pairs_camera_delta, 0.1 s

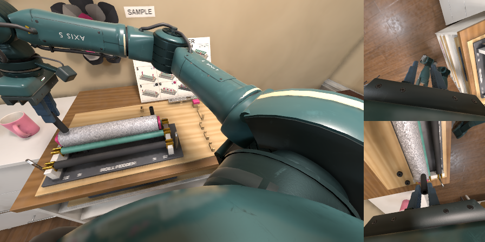R -353 -16 353, -20 73 65, 24 68 -69, 17. L -447 244 101, 0 71 71, 42 -64 64, 32. Base. Head -45 45. Camera 1295, 0 -71 -71

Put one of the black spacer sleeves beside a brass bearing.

R: position x=-36 y=+33 z=-33 rotation rx=+0.1 ry=-0.2 rz=+0.2 grip=-17 | L: position x=+0 y=+0 z=+0 rotation rx=+0.1 ry=+0.0 rz=+0.0 | base forward=+0 left=+0 turn_left=+0.0 | head pan=+0.1 tilt=+0.0
